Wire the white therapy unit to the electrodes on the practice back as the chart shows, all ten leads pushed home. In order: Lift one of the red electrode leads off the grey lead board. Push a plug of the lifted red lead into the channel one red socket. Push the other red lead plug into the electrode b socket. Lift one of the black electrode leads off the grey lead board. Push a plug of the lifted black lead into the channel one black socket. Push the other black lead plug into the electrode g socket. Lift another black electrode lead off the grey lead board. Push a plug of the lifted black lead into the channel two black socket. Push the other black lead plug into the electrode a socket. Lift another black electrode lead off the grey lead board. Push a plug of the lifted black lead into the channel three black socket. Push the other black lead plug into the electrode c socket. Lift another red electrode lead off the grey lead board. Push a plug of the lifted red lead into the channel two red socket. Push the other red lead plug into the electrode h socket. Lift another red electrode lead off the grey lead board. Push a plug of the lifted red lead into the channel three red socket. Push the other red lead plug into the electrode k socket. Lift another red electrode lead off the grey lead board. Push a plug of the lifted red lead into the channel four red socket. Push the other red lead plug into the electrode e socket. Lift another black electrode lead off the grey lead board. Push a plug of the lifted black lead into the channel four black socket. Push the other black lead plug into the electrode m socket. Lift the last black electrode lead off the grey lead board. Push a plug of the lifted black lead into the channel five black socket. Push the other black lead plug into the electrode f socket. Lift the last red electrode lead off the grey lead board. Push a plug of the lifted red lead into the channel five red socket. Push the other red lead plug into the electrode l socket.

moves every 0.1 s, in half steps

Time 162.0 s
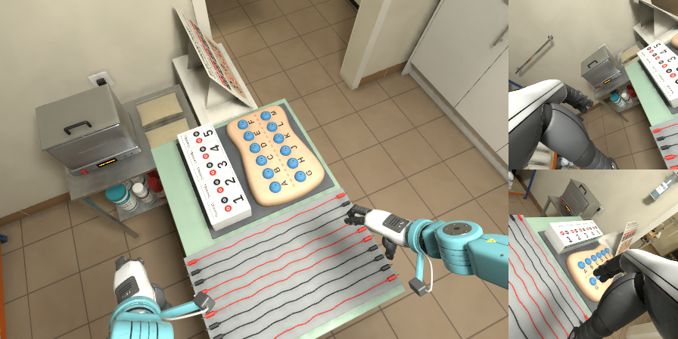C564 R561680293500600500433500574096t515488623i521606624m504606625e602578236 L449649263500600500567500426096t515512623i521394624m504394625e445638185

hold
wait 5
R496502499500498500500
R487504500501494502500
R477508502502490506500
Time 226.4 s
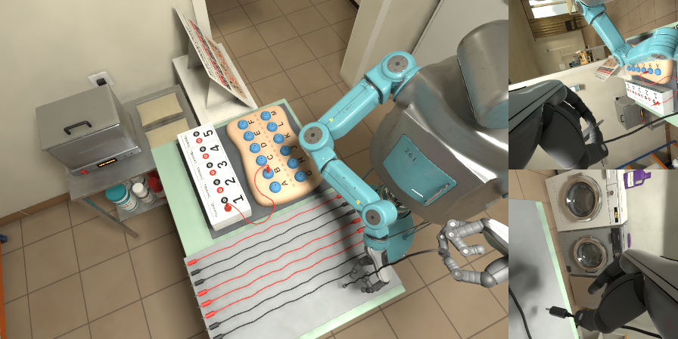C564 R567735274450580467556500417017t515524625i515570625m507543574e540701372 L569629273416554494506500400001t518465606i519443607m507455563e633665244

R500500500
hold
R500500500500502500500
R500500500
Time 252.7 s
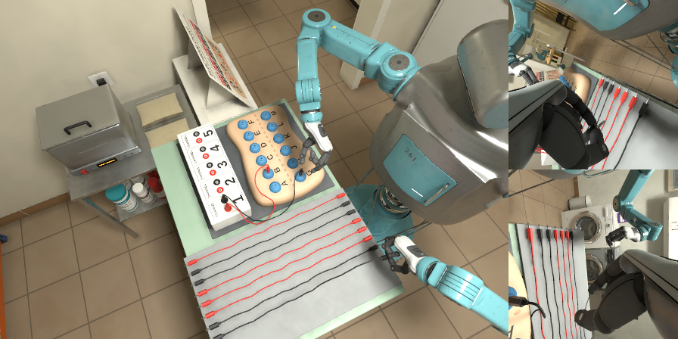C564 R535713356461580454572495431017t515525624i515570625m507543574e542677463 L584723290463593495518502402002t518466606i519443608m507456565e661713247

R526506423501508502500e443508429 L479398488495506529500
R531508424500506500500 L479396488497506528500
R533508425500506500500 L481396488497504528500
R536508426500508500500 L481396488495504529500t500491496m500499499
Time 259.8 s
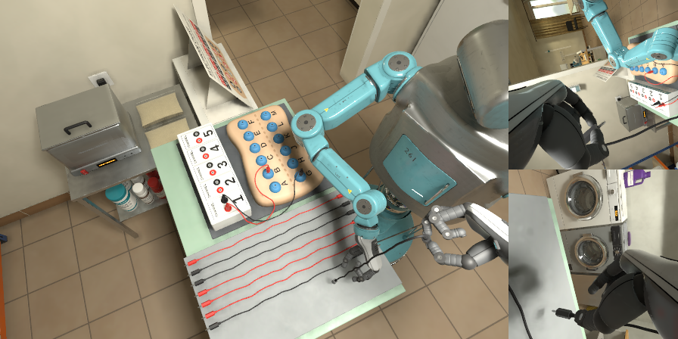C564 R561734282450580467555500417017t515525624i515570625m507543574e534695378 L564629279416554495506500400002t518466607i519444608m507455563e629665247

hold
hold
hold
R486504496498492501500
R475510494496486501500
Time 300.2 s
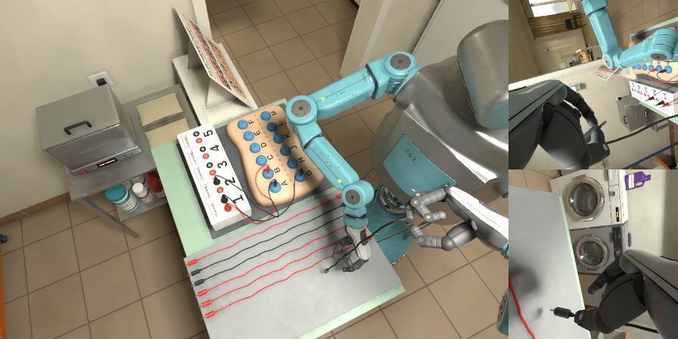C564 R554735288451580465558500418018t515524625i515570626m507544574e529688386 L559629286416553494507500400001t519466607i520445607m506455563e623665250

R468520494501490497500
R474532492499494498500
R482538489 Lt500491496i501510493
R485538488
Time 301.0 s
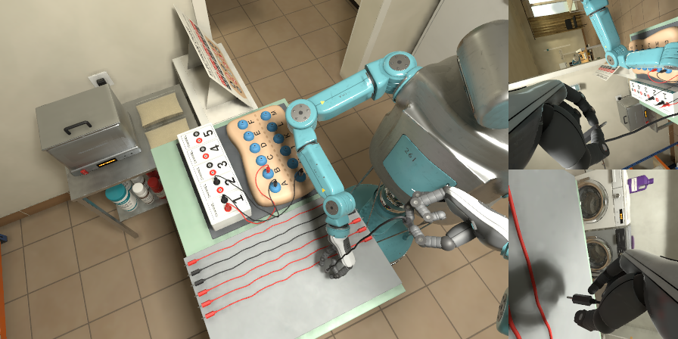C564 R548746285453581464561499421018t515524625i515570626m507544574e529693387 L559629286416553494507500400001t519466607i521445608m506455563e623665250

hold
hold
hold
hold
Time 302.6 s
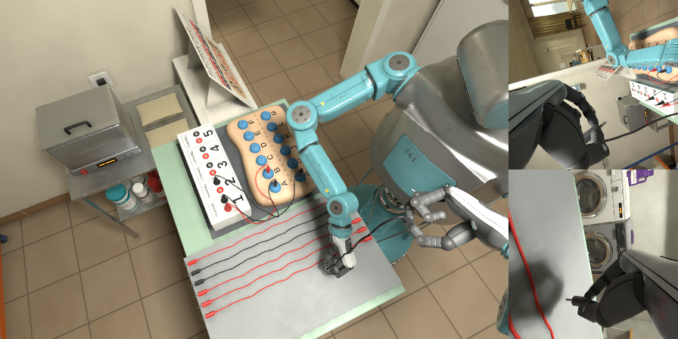C564 R548747285452581466557499418001t515534624i516556626m507544571e530694386 L559629286416553494507500400001t519466607i521445608m506455563e623665250

R499488504t502521492i504480491m500500497 Lt502488494i501512491
R498474507i504479491m500500497
R494452513t502522492i504478490m500500497 L499504503500502500500i502512491
R488434519t503522492m500500497 L498510505t501487494i503512492
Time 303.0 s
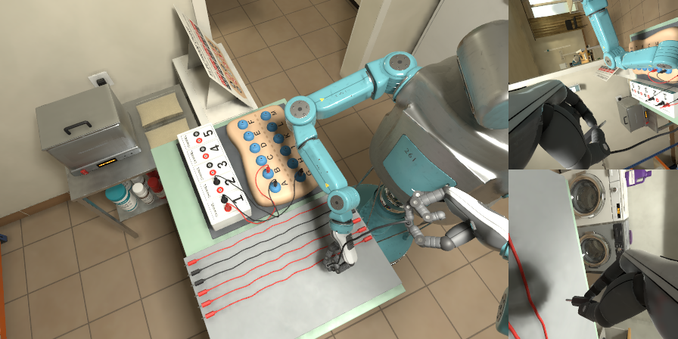C564 R547739287452581466557499418000t515535624i516556625m507544567e528691388 L559630286416553495506500400001t520466607i519445607m506455563e623665250

R478432529m500500497 L494518508502504499500
R467440539500502500500 L489526512502506499500
R448456552m500500497 L486536515503508501500
R431470562499502498500e483466578 L483544519501510502500
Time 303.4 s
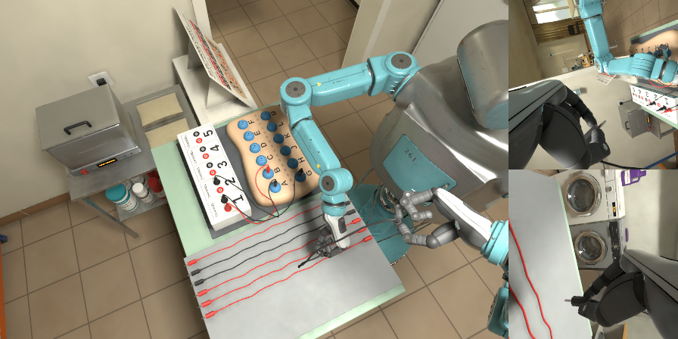C564 R539728297451580466556499417000t515535624i518556626m507544564e524682398 L556636289415553500501501400001t520466607i519445607m506455563e622670250

R422478569497502499500e488470587 L482550521501510502500
R420482570 L481554524503510501500
R421484572500502500500 L481554524503512501500
R419482571500504500500 L481554524503512501500
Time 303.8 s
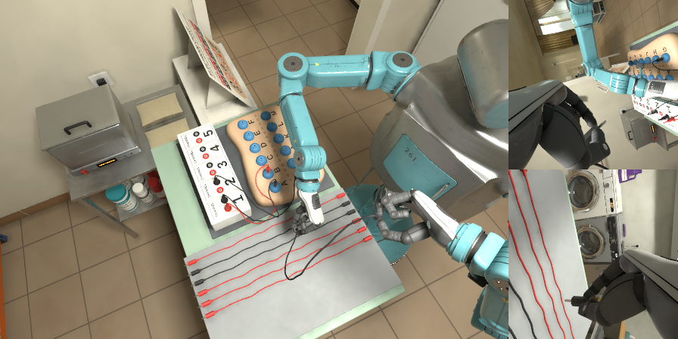C564 R522724312451580466555498416000t515535624i518556626m507544563e523677416 L552647295415552507493503400001t520466607i519445607m506455563e621680251

R417482571 L481552524503512501500
R417482571500502500500 L481554524503510501500
R419484572499502498500 L481554524503510501500
R421484572t504522491m500501500 L480554522503512501500
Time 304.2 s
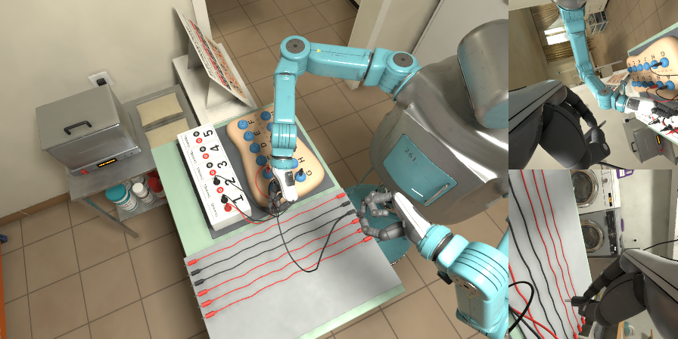C564 R504720328451580466553496415000t515535624i518556626m507544563e525675432 L548659300415551515485504401001t520466607i519445607m506455563e620689254

R419482571500502500500 L480552522503512501500
R419482571500504500500e515500543 L481554524503512501500t500488494
R419482571e512500534 L481554524503510501500
R419482571498502501500e512502530 L480554522503510501500
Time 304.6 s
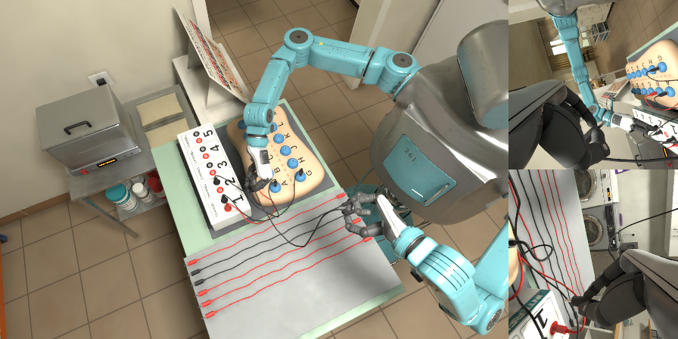C564 R487716343451580466552496414000t515535624i518556626m507545563e528675441 L544670305416550523477506403001t520466607i519445607m506455563e619698257

R419484572 L478554522501512502500
R419482572500502500500t505521492 L481552524501512502500
R420488570500502500500 L481554524503510501500
R422492567 L481554524503510501500
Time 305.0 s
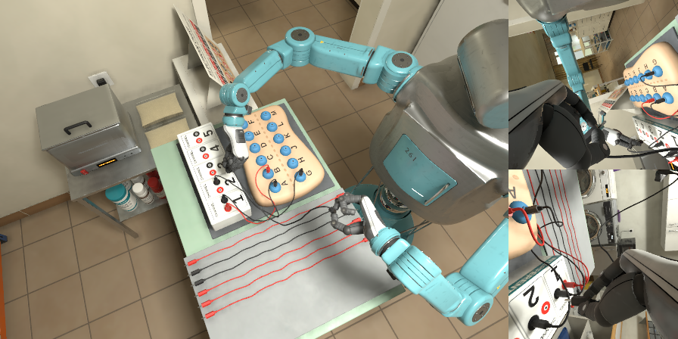C564 R470713358451580466551495414000t516535624i518556626m507545563e529676444 L540682310418548530469507405001t520466607i519445607m506455563e618705261

R426506566501502502500 L481554524503510501500
R431520564e492506484 L481552524503512501500
R442536554500502500500e493510481 L480550522503512501500
R455544541 L481548519503510501500e499514511
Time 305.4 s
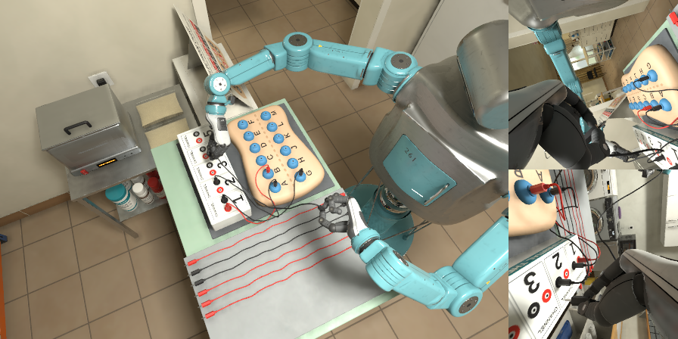C564 R457718371450580466550494414000t516535624i518556626m507545563e528678440 L535693316420547538461509408001t520466607i519445607m506455563e617711266

R472550522 L486540515501506502500e504504501
R487548511t501522492i502477490 L489532512501506502500e503504501
R497536503 L493522509t499488494i503512491
R498524501 L496514506
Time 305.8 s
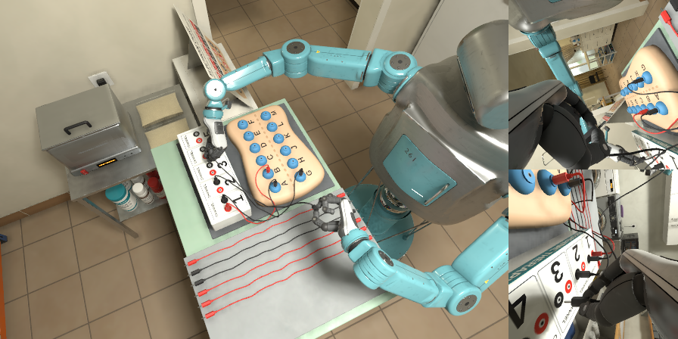C564 R454727373450580466550495414000t514535624i519556626m507545563e527682437 L533699318421546541458509410001t519466607i519445607m506455563e618713267

R500512500 L499504503500502500500
hold
L500500500
hold
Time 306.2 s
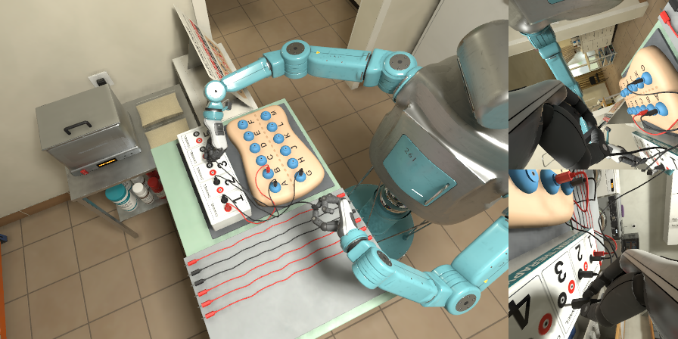C564 R454728373450580466550495413000t512536624i519555626m507545563e527683437 L533699319422546542457509410001t519466607i519445607m506455563e617713267

hold
R500500500494500496500
R498498501488500489500
R496500501484500484500
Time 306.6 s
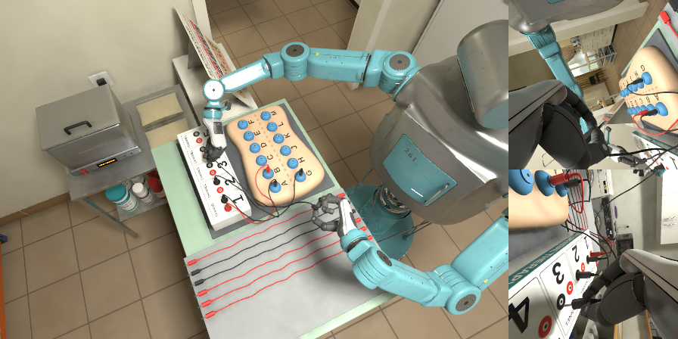C564 R454727373454580462549487414000t512536624i519555626m507545563e527684436 L533699319422546542457509410001t519466607i519445607m506455563e617713267

R494500502483498482500
R496498499483498482500
R496498499485500486500
R498500501491500493500
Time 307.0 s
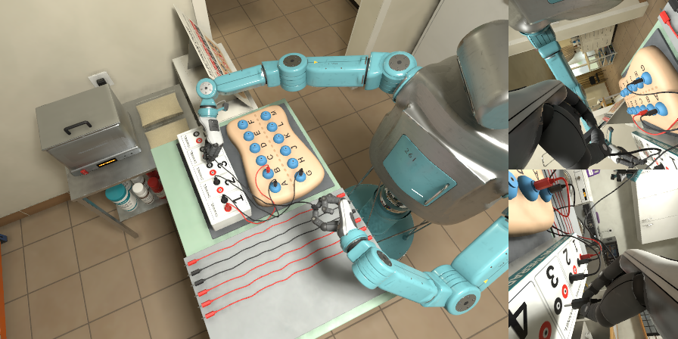C564 R453727373463580452548472417000t512536624i519555626m507545563e525686426 L533699319422546542457509410001t519466607i519445607m506455563e617713267

hold
hold
hold
R500488500
R500474500
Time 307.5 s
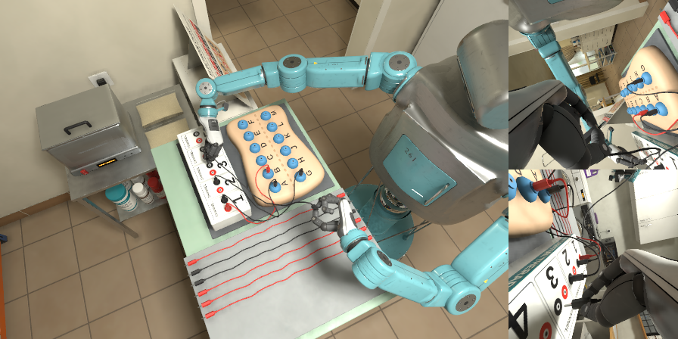C564 R453727373464580452548471417000t512536624i519555626m507545563e525686426 L533699319422546542457509410001t519466607i519445607m506455563e617713267

R500454500
R500436500
R500424500
R501422497
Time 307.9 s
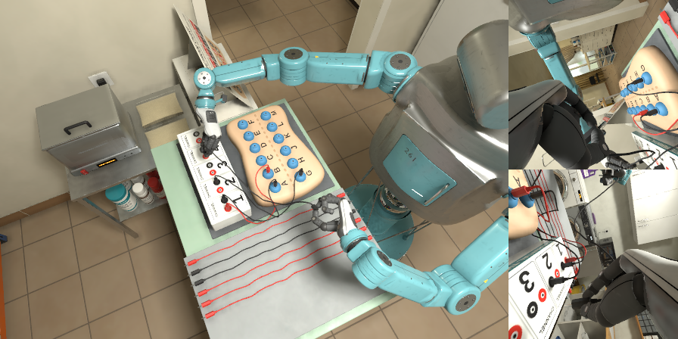C564 R453714373463580452548472417000t512536624i519555626m507545563e525681428 L533699319422546542457509410001t519466607i519445607m506455563e617713267

R511430490
R526444478503500501500 Lt498488494i503513491
R547464458503500503500
R566482441503498503500
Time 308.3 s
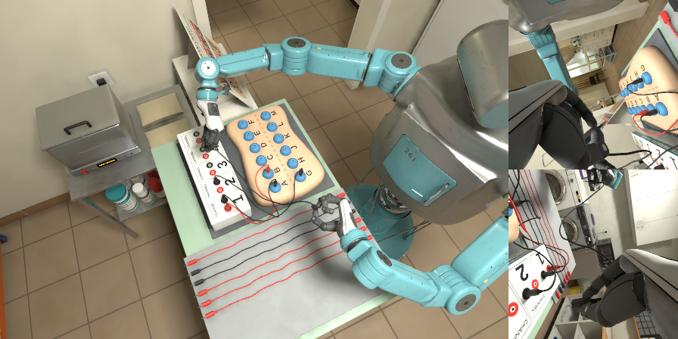C564 R459702368462580453548474416000t511536624i519555626m507545563e526677436 L533699319422546542457509410001t518466607i519445608m506455563e617713267

R581494429503498503500
R586500426504498505500e514496535
R588500425504498505500e507488519
R586498426504496505500e502488506
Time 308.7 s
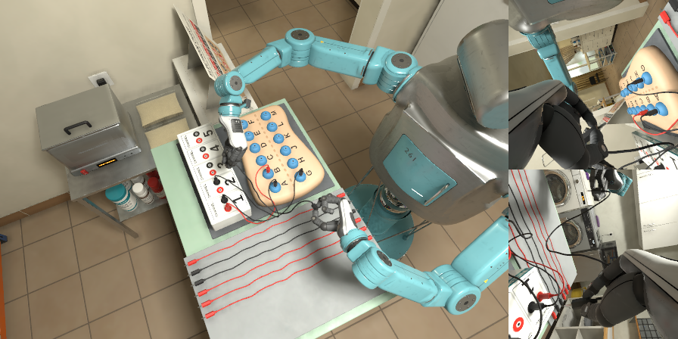C564 R476701353460580456549478416000t511536624i519555626m507545563e529676443 L533699319422546542457509410001t517466607i519445608m506455563e617713267

R586500424506496504500e498490494 L501496497500498500500
R586502424506498504500e492488482 L504488494
R588500423503498503500e489484474 L507478491499496498500
R586500426503498503500 L512468487497494499500
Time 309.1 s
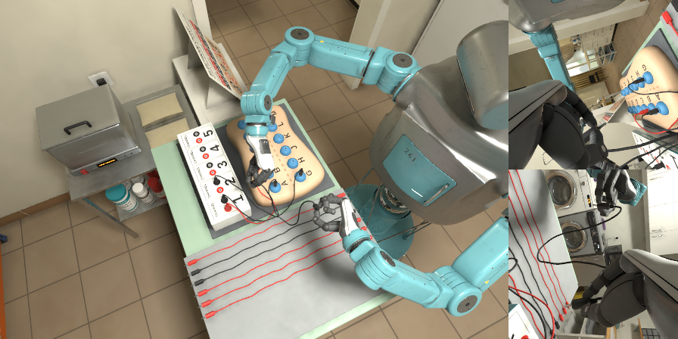C564 R494702336458581459551483416000t511536624i519555626m507545563e528673440 L534697317421546541458509410001t517466607i519445608m506455563e618712266

R586498426506498504500 L515458482497490499500
R586500426506498504500 L518450479497490499500
R586500424506498504500 L521444476497490499500
R584500424504498505500e488472430 L521444476497488499500
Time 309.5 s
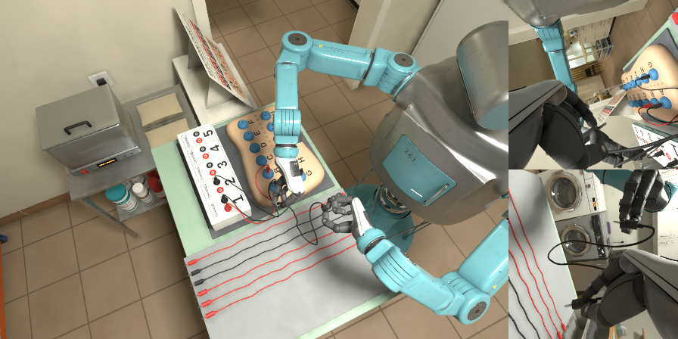C564 R512702320456581461553489416000t511536624i519555626m507545563e525669429 L538687313419548534465507407002t517466607i519445608m506455563e619707262

R586498426504498505500 L521444476499488498500
R586500426506500504500 L522442478499488498500
R586502426506500504500 L521442476497488499500
R584500424506498504500e506480403 L521442474497488499500
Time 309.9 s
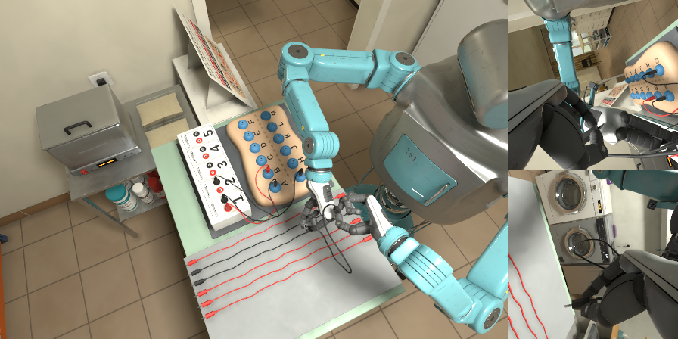C564 R530702304453581464554495416000t511536624i519555626m507545563e523664411 L542675307417549526474506404002t517466607i519445608m506455563e620700257

R585500426504498505500e515476402 L523442475497488499500
R583502429503498503500 L524442477497490499500
R572510439503498503500 L521442476497490499500
R553526452503500503500 L519444474497488499500
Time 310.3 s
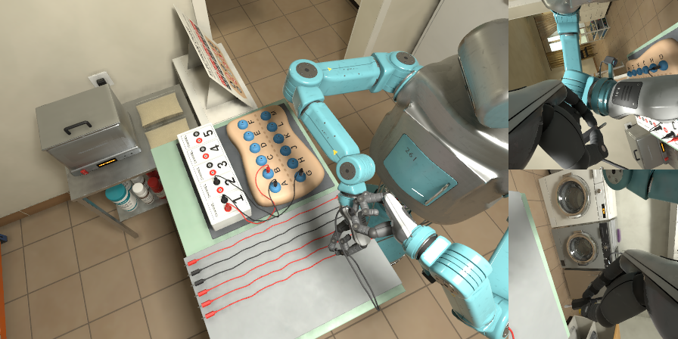C564 R548702289451580466555499417000t511536624i519555626m507545563e527660390 L547662302415550518482505402002t517466607i519445608m506455563e621691253

R531544472 L519442476497488499500
R515558488 L521442476497488499500
R504564499 L521442476497488497500
R500568500 L519442476499488498500
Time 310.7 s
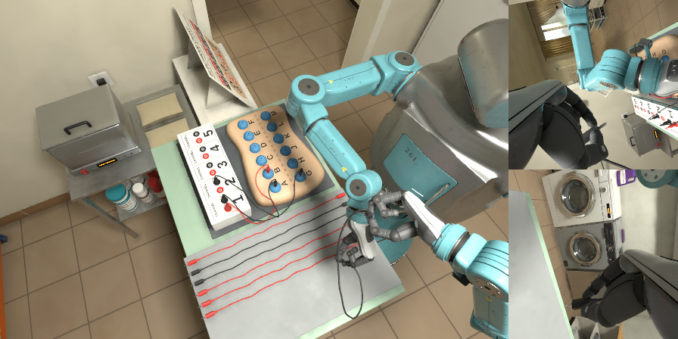C564 R552714286450580467555500416000t511536624i519555626m507545563e528667384 L551650296415552509491503400002t517466607i519445608m506455563e622681250

R500568500 L521442476497488499500
R500570500e499540496 L521444476497488499500
R500568500 L522444478497488499500
R501570502 L518448479497488499500
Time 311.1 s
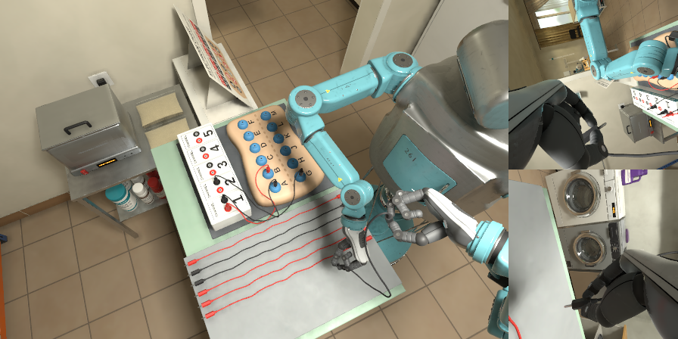C564 R552729285450580467555500416000t511536624i519555626m507545563e528676383 L556638291415553501500501400002t517466607i519445608m506455563e624671249

R501566502 L515454482497490499500
R501560502 L514464485499492498500
R500546500 L509474489
R500530500 L506484492500498500500
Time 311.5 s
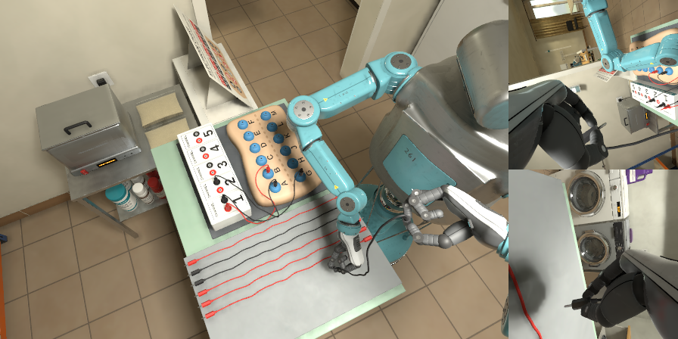C564 R552741286450580467555500416000t511536624i519555626m507545563e529686383 L559630287416554495506501400002t517466607i519445608m506455563e625664249

R500514500 L503492497498498501500
hold
R500500500
hold
